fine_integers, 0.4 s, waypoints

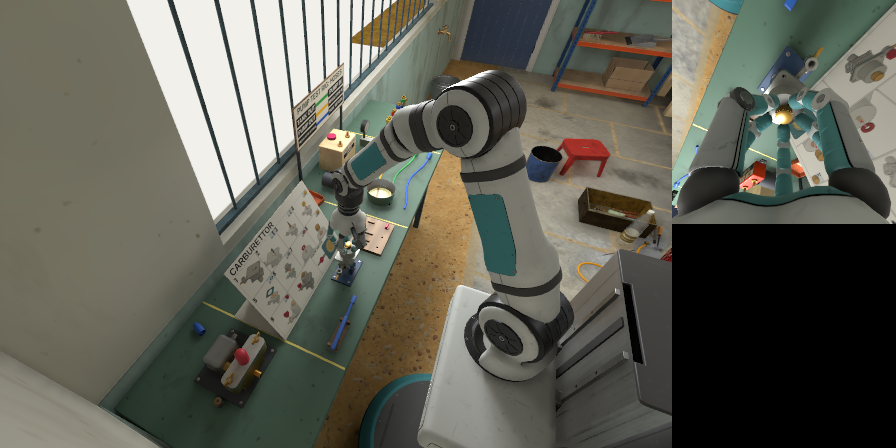R 481 -225 138, 0 0 -100, 96 -29 0, 30, tips 0 -23 147, 22 -7 147, 14 19 146, -14 19 146, -22 -8 146. Base. Camera 234 391 935, 29 -62 -73, -91 -41 -1
48088,-22502,13842,-25188,-18759,-38,3014,0,-2258,14667,2200,-740,14659,1387,1879,14646,-1393,1864,14626,-2222,-755,14633,0,0,0

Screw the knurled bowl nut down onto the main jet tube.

48072,-22580,13813,-15327,-27382,-19,3069,0,-2264,14673,2184,-743,14662,1417,1937,14669,-1394,1879,14623,-2268,-784,14650,-1,5,0
